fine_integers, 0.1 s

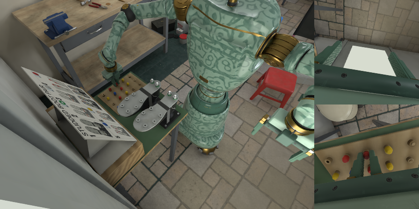R 498 -378 28, 0 0 -100, -100 -5 0, 14. L 407 412 307, 0 0 -100, 0 100 0, 110. Base. Camera 804 332 830, -38 -43 -82, -73 69 -2
49789,-37783,2788,-22764,21637,58,1413,40670,41170,30686,15,-31411,-13,11000,0,0,0

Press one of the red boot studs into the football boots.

50023,-37141,5238,-22760,21634,49,27,40662,41191,30688,14,-31419,-13,11000,-1,-3,0
